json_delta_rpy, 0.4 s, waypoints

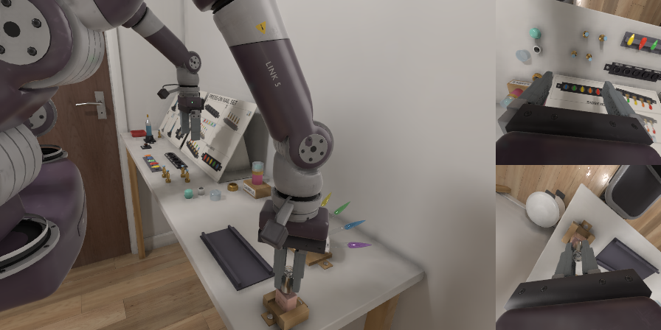R 419 -307 918, 0 0 -100, -71 71 0, 17. L 472 306 1016, 0 0 -100, 0 100 0, 94. Base. Camera 178 -574 1231, 48 81 -33, 86 -50 4

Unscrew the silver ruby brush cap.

{"right": {"position": {"x": 0.1, "y": 0.6, "z": 0.4}, "rotation": {"roll": 0.2, "pitch": 0.1, "yaw": 48.6}, "grip": 0.34}, "left": {"position": {"x": -0.2, "y": 0.2, "z": 0.0}, "rotation": {"roll": 0.0, "pitch": -0.1, "yaw": 0.0}}}
